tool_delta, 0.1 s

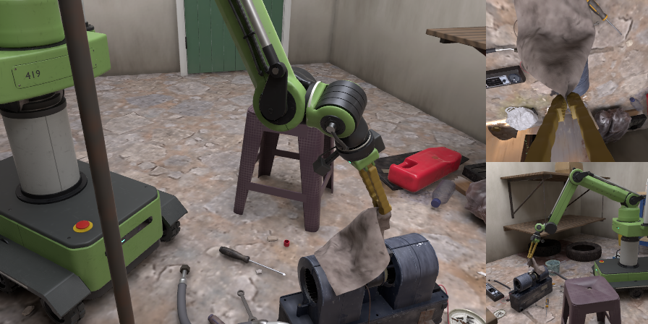R 290 457 691, 47 87 16, -31 0 95, 2. Camera 867, 0 46 89, 100 -1 0

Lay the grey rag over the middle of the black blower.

R489500537500500500498
